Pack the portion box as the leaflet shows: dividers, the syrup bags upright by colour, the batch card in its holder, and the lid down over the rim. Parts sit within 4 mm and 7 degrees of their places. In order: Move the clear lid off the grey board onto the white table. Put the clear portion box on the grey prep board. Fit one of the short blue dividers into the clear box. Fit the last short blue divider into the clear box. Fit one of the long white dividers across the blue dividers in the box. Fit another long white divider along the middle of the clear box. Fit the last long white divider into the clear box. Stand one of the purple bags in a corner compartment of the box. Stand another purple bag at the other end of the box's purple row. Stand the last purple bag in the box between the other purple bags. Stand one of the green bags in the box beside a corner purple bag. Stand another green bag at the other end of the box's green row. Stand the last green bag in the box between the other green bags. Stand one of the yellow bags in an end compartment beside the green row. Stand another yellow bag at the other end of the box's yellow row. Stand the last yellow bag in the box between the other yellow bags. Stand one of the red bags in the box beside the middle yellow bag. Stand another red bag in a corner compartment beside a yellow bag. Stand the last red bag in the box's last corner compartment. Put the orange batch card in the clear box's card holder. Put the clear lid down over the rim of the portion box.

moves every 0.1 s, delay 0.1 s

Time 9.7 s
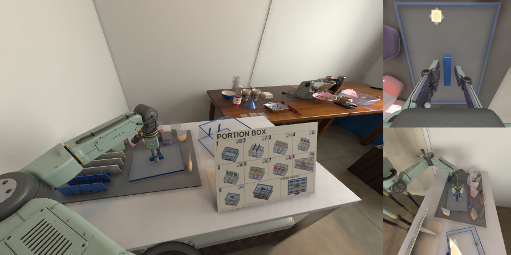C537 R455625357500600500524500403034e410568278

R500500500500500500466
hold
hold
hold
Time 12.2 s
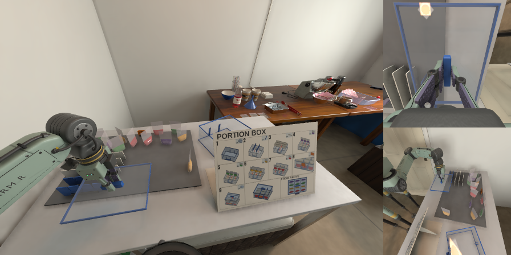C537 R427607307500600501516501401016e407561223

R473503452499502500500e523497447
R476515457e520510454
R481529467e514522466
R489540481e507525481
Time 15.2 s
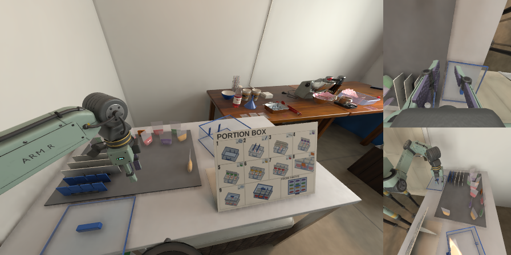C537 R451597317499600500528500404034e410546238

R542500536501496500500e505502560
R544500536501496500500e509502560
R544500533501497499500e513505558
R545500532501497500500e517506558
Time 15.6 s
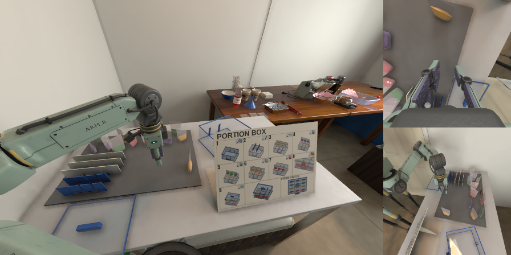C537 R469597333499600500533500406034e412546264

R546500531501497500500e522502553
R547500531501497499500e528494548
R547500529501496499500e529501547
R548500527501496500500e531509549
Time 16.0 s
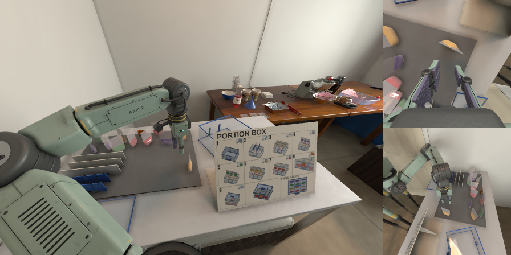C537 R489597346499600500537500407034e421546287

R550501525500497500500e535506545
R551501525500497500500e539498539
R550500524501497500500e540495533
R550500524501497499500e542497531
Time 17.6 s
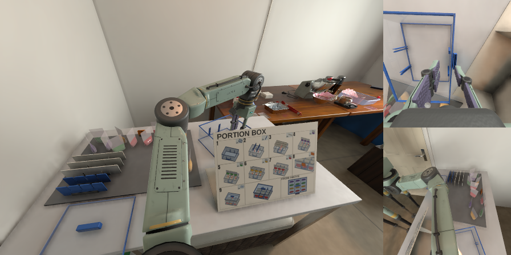C537 R558600380499600500552501415034e485551329

R500502499
R498508493500501500500
R497516488500502499500
R498523490500502499500
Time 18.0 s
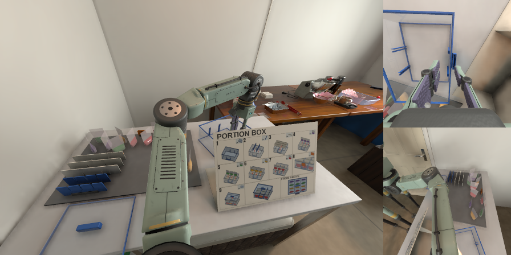C537 R558601379500600500552500415034e483551329

R499524496e494508502
R500516500
hold
R500500500
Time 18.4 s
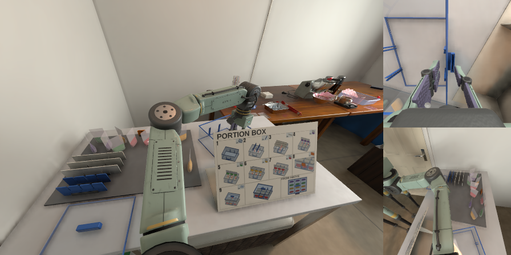C537 R557610376500600500550500414034e480554330

R500500500500500500466
R500500500
hold
hold
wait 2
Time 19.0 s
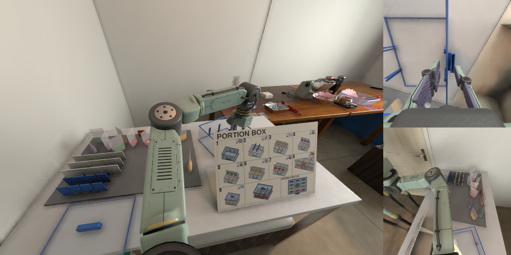C537 R557610376500600500550500414029e480555330

hold
hold
hold
hold
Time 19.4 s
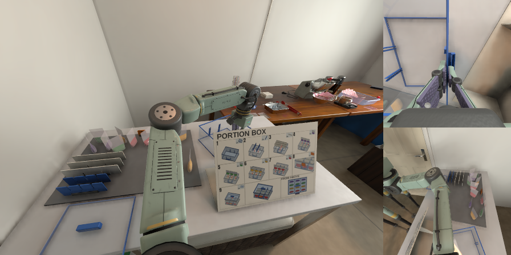C537 R557610376500600500550500414003e480555330

hold
hold
R500492500
R500482500
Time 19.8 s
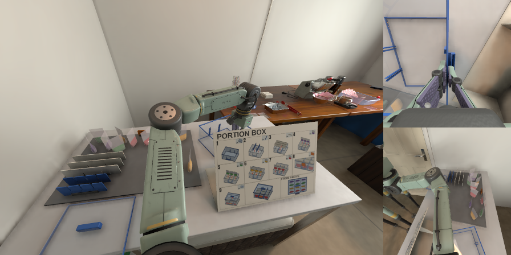C537 R557610376500600500550500414003e480554330

R500466500500502500500
R499455500501503501500e507478493
R497445498501504501500e508473491
R492445496501505501500e502475489
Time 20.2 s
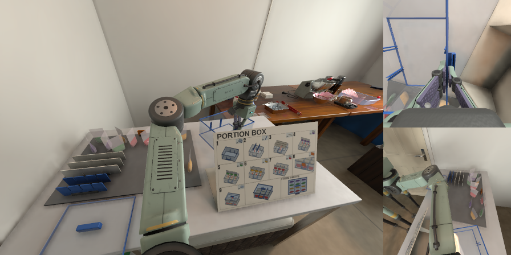C537 R557595376501600499548498412003e481550328

R479455490502505500500e485479488
R464467485501505500500e467482485
R454482480501505501500e456488484
R451493478500504501500e451494482
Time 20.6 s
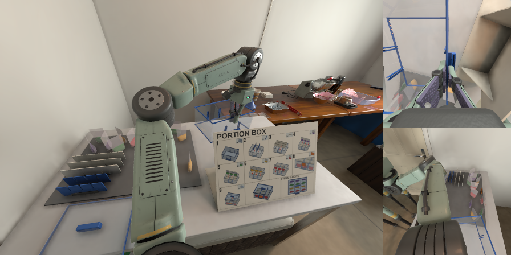C537 R546578371501600499541499409003e475541323

R449499477500504501500e449498479
R447499477500504501500e450500476
R447499476500504501500e452502474
R448499476500504501500e454504472
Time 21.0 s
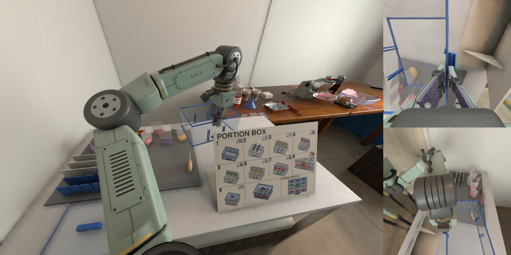C537 R525577362501600500535499406003e454540315

R449500476500504501500e456506470
R449500477500504501500e459507468
R448500477500504501500e461508466
R448500477500504501500e463510464
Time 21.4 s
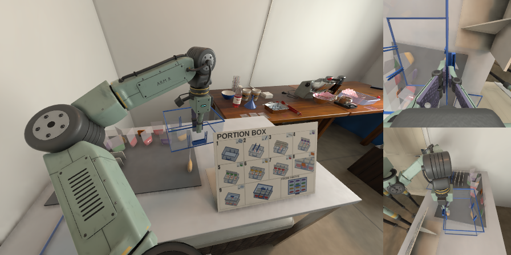C537 R503578352501600499529499404003e435542302

R448499477501504501500e465512462
R448499476501504501500e468514461
R448499476500504501500e472506455
R449500477500504501500e476500451
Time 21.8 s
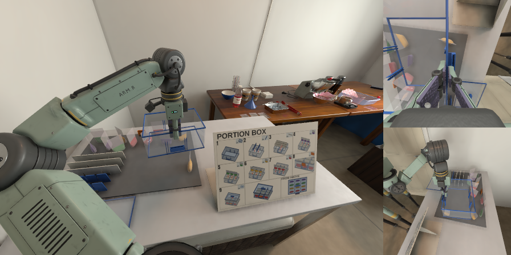C537 R481577342501600500523499403003e420547287

R452499478501503501500e481495449
R456499480501503500500e486495452
R466499485e491499465
R478499490501502501500e495502480
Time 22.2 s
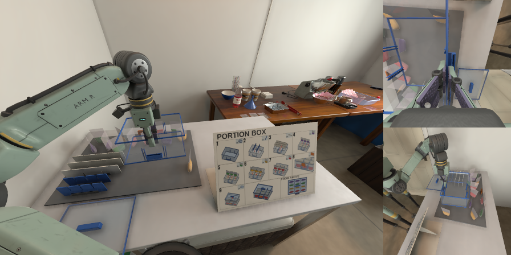C537 R462578333501600499517499402003e412547266

R489499495
hold
hold
hold
R503505502
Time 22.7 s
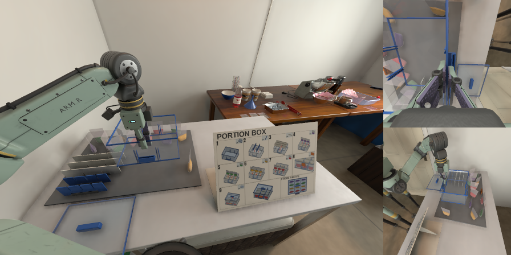C537 R457578331500600499516499401003e410548261

R505514502502499500500
R504525502
R501532501502500500500e494516497
R500536500e494517496
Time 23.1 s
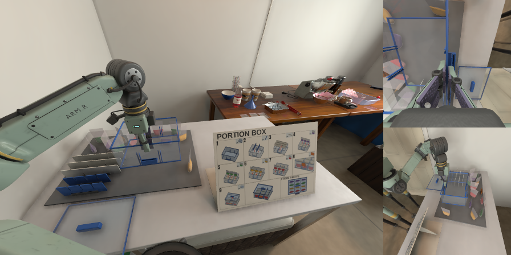C537 R459584332500600500517500401003e409551261

R500537500e494517495
R500533500e495516497
R499529500e496515498
R500520500e497511498
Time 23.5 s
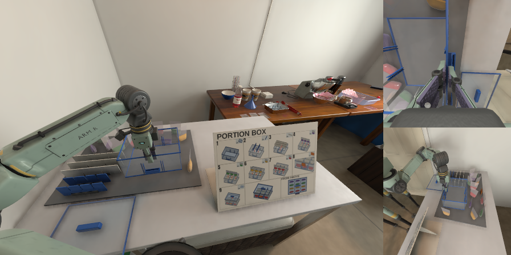C537 R459600332500600500517500401003e407558260

R500513499e499508499
R500507500e500503499
R500507500500500500512
R500504500
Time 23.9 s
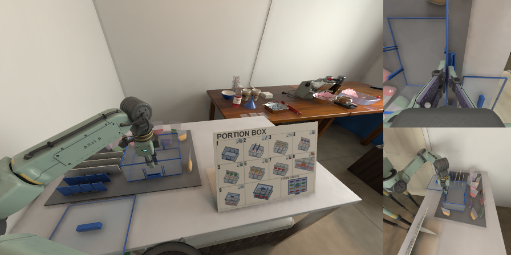C537 R459607332500600500517500401003e406562260

hold
hold
hold
hold
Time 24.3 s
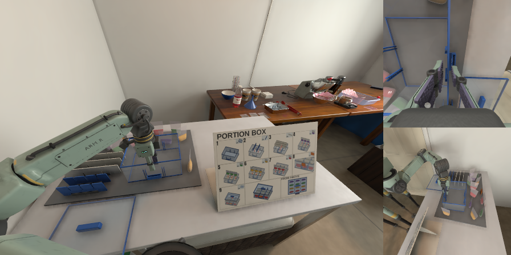C537 R459608332500600500517500401018e406563260

R500491500
R498481499
R490475498e502484491
R478476498500501500503e504475481
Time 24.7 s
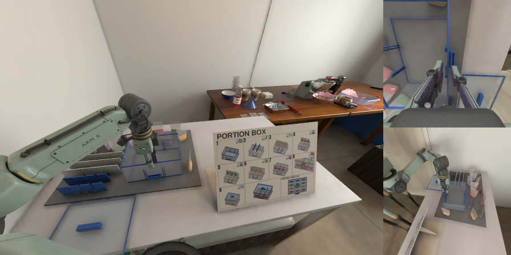C537 R458603332500600500517500401018e406561260

R463484497500501500503e501484474
R453494496e497501474
R448500495e496508475
R447500495e501494473
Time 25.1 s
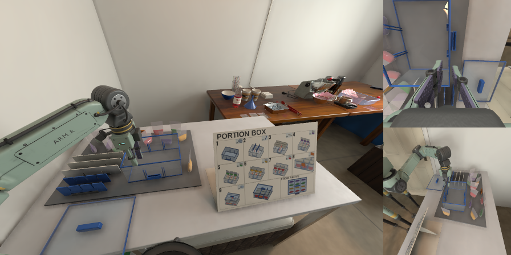C537 R442598330500600500516500401021e406556251

R446500495500501501500e502492476
R448499495e500500483
R447500495e499506488
R448501495e499506491
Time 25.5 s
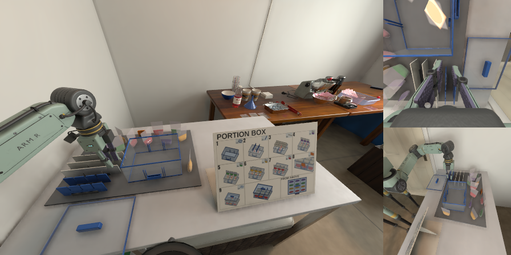C537 R419598328500600500515500401021e406556241

R448501495e499506494
R449504495500501501500e498507498
R454515496e497512498
R464526497e497513497
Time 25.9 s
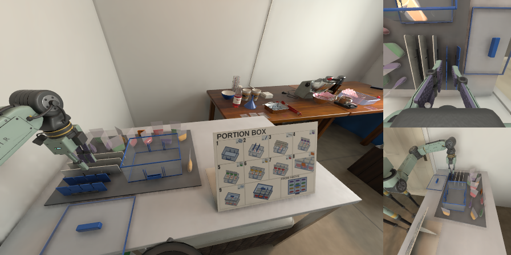C537 R397599326500600500514500401021e405558238

R478529499
R491523500
R499514501
hold
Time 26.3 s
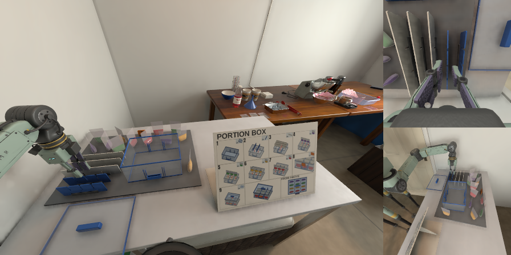C537 R389609325500600500514500401021e404564238

R501500500
hold
hold
hold
R500509500
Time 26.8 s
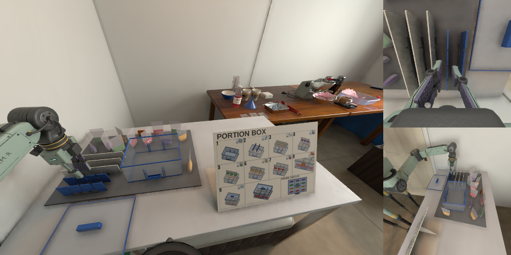C537 R389610325500600500514500401021e404565237

R499518500
R499522500
R499520499500501500500e499508498
R500512499
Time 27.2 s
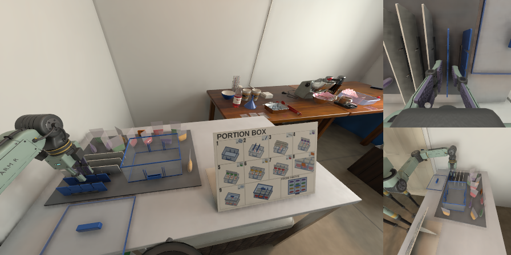C537 R389617325500600500514500401021e404568237

R500504500
hold
R500500500500500500479
hold
hold
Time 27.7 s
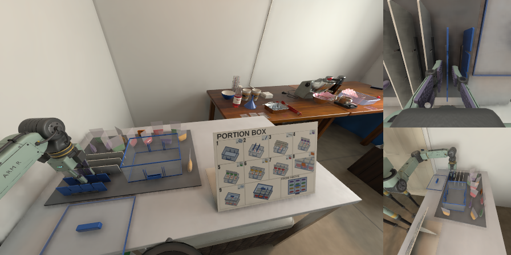C537 R389619325500600500513500401020e403569237

hold
hold
hold
hold
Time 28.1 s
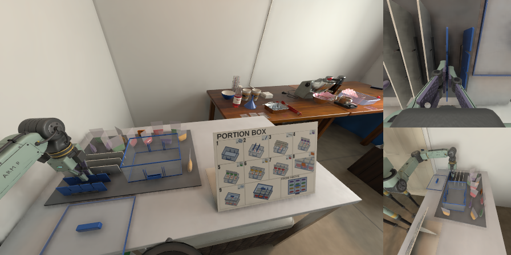C537 R389619325500600500513500401003e403569237

hold
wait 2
R500490500
R500478500500501500500
R500463500500507500500
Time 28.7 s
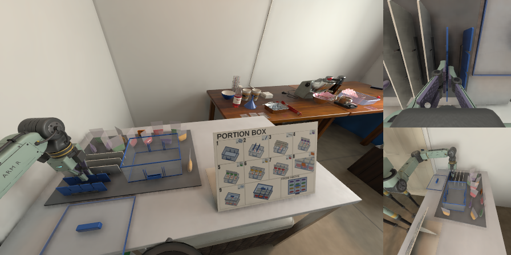C537 R389617325500600500513500401002e404568237

R501453500500513499500e504475506
R503448502499517500500e509460506
R507451503499518500500e509463509
R516461507500519500500e507476509
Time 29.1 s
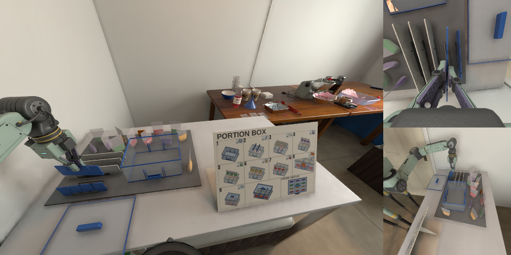C537 R389599325500600500497500400002e406558239

R526471511500519500500e504486511
R537484515500519500500e502493513
R546493518500519500500e501496516
R550499519500518499500e501498518
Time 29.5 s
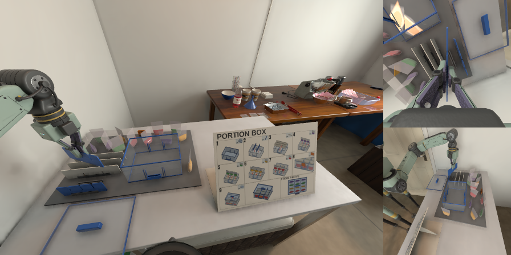C537 R400586330500600500469500405002e408550243

R552499520500518499500e502497522
R552500520500518499500e502499525
R550500520500518500500e503499527
R552500520500518500500e505498531
